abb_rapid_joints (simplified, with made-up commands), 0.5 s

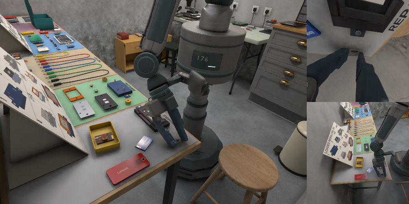R joints 16 67 83 65 45 -116, 688 -26 822, 28 58 -76, -75 63 21, 26. Torso joints 266. Base. Camera 1139 -5 1249, -80 -21 -56, -29 96 5
MoveAbsJ [16.1,66.6,83.0,65.2,44.6,-116.4], v10, fine, tool0;
g_MoveTo 26.1;
Set_torso [266.3];
Set_base [0.0,0.0,0.0];

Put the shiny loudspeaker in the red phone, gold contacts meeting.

MoveAbsJ [16.1,67.3,82.2,64.9,45.0,-115.7], v10, fine, tool0;
g_MoveTo 20.8;
Set_base [0.1,-0.1,0.0];
